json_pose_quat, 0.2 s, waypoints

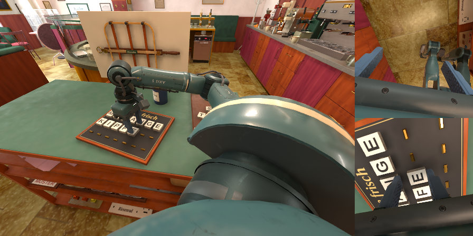R 431 -287 54, 0 0 -100, -20 98 0, 47. L 310 349 190, 0 0 -100, 0 -100 0, 110. Base. Head -55 40. Camera 78 -70 412, 44 -63 -64, -82 -57 0
{"right": {"position": [0.431, -0.287, 0.054], "rotation": [0.001, 0.100, -0.995, -0.001], "gripper": 0.047}, "left": {"position": [0.310, 0.349, 0.190], "rotation": [0.000, -1.000, -0.001, 0.000], "gripper": 0.110}, "base": [0.000, 0.000, 0.000], "head": [-0.961, 0.698]}

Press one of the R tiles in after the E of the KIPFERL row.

{"right": {"position": [0.396, -0.310, 0.059], "rotation": [0.001, 0.030, -1.000, -0.001]}, "left": {"position": [0.309, 0.349, 0.190]}}
